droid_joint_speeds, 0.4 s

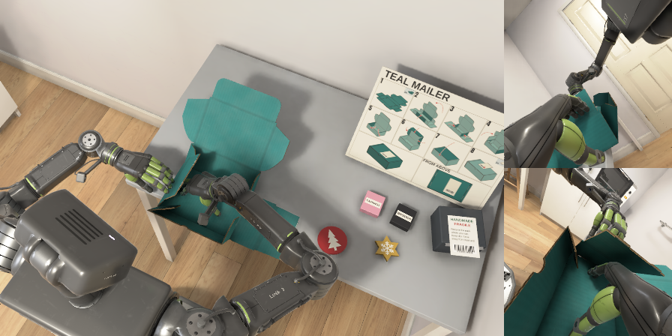R joints 65 33 -83 103 -103 50 166, 418 8 814, 1 4 -100, 16 99 4, 96, tips 15 -16 120, 24 106 124, 6 108 125, -10 41 66, -22 39 59. L joints 17 44 -24 98 125 -69 -80, 383 124 859, -1 -69 -72, 0 72 -69, 78, tips 15 0 125, 21 -93 125, 4 -94 125, -12 -94 122, -27 -95 107. Torso joints 374. Base. Camera -74 -373 2136, 44 20 -88, 43 -90 1

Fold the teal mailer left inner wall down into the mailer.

[0.00, 0.00, 0.00, 0.00, 0.00, 0.00, 0.00, 0.00, 0.000, 0.000, 0.000, 0.000, 0.000, 0.000, 0.000, -0.002, 0.001, 0.000, 0.000, 0.000, 0.000, 0.000, 0.000, -0.43, 0.09, 0.41, -0.10, 0.51, -0.06, -0.40, 0.19, 0.000, 0.000, 0.000, 0.000, 0.000, 0.000, 0.000, 0.000, 0.000, 0.000, 0.000, 0.000, 0.000, 0.000, 0.000, 0.000, 0.000, 0.000, 0.000]
